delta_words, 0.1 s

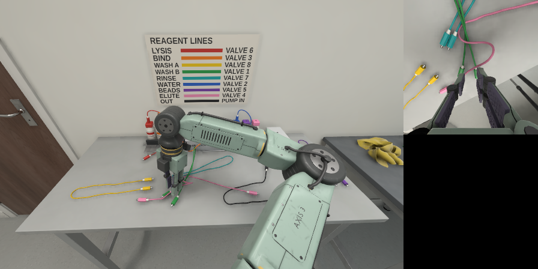R -101 449 322, -8 99 -12, 83 0 -56, 25. Base. Head 6 36. Camera 1364, 0 58 81, 100 0 0

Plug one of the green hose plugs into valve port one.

R left 14 down 12 away 12 cw 15 close 2 E500501
